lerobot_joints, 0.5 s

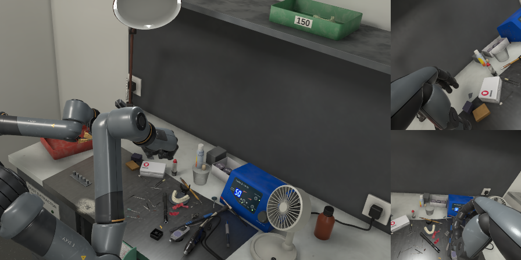R joints 21 35 2 137 31 -109 65, 522 -258 306, 20 35 -92, 88 -48 1, 0, tips 17 39 107, 24 50 108, 6 44 69, -13 41 62. L joints 43 40 -53 99 14 -56 58, 679 66 130, 29 -7 -95, -93 20 -30, 69, tips 17 -4 124, 27 -89 125, 6 -89 125, -13 -40 66. Torso joints 672. Camera -270 -986 1044, 68 52 -52, 64 -77 7
{"right_j1.pos": 21.4, "right_j2.pos": 35.4, "right_j3.pos": 1.9, "right_j4.pos": 136.8, "right_j5.pos": 30.9, "right_j6.pos": -108.9, "right_j7.pos": 65.3, "right_grip.pos": 0, "right_thumb_x.pos": 16.8, "right_thumb_y.pos": 38.8, "right_thumb_z.pos": 106.9, "right_index_x.pos": 24.2, "right_index_y.pos": 50.1, "right_index_z.pos": 108.4, "right_middle_x.pos": 5.6, "right_middle_y.pos": 43.7, "right_middle_z.pos": 69.3, "right_ring_x.pos": -13.3, "right_ring_y.pos": 41.2, "right_ring_z.pos": 61.6, "left_j1.pos": 42.7, "left_j2.pos": 39.6, "left_j3.pos": -53.0, "left_j4.pos": 98.6, "left_j5.pos": 14.3, "left_j6.pos": -56.3, "left_j7.pos": 57.9, "left_grip.pos": 72, "left_thumb_x.pos": 16.8, "left_thumb_y.pos": -3.9, "left_thumb_z.pos": 123.6, "left_index_x.pos": 27.4, "left_index_y.pos": -89.3, "left_index_z.pos": 125.1, "left_middle_x.pos": 5.6, "left_middle_y.pos": -89.4, "left_middle_z.pos": 124.8, "left_ring_x.pos": -13.1, "left_ring_y.pos": -40.3, "left_ring_z.pos": 66.5, "t1.pos": 672.2}

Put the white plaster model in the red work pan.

{"right_j1.pos": 21.4, "right_j2.pos": 35.4, "right_j3.pos": 2.0, "right_j4.pos": 136.8, "right_j5.pos": 31.0, "right_j6.pos": -108.9, "right_j7.pos": 65.3, "right_grip.pos": 0, "right_thumb_x.pos": 18.0, "right_thumb_y.pos": 40.9, "right_thumb_z.pos": 106.7, "right_index_x.pos": 24.3, "right_index_y.pos": 49.1, "right_index_z.pos": 107.6, "right_middle_x.pos": 5.6, "right_middle_y.pos": 43.7, "right_middle_z.pos": 69.2, "right_ring_x.pos": -13.2, "right_ring_y.pos": 41.3, "right_ring_z.pos": 61.5, "left_j1.pos": 53.1, "left_j2.pos": 28.9, "left_j3.pos": -63.2, "left_j4.pos": 86.8, "left_j5.pos": 14.8, "left_j6.pos": -51.5, "left_j7.pos": 44.9, "left_grip.pos": 71, "left_thumb_x.pos": 16.8, "left_thumb_y.pos": -4.2, "left_thumb_z.pos": 123.6, "left_index_x.pos": 27.7, "left_index_y.pos": -89.5, "left_index_z.pos": 125.1, "left_middle_x.pos": 5.6, "left_middle_y.pos": -89.0, "left_middle_z.pos": 124.8, "left_ring_x.pos": -13.3, "left_ring_y.pos": -40.7, "left_ring_z.pos": 66.1, "t1.pos": 672.0}
